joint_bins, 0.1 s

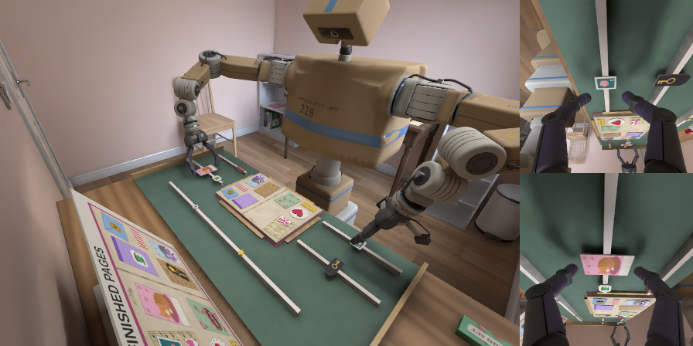R joints 105 56 -120 96 -53 24 -46, 398 -309 44, 0 43 -91, -100 1 1, 86, tips 0 -52 146, 0 51 146. L joints 102 74 -106 126 -63 14 -37, 291 297 66, -1 -42 -91, 100 -2 0, 46, tips 0 32 146, 0 -31 147. Torso joints 448. Base. Camera 798 448 524, -58 -63 -52, -74 67 2

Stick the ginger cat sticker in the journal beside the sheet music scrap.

127 128 128 128 129 127 128 175 128 128 128 128 128 128 128 128 128 128 128 128 128 93 128 128 128 128 128 128 128 128 128 128
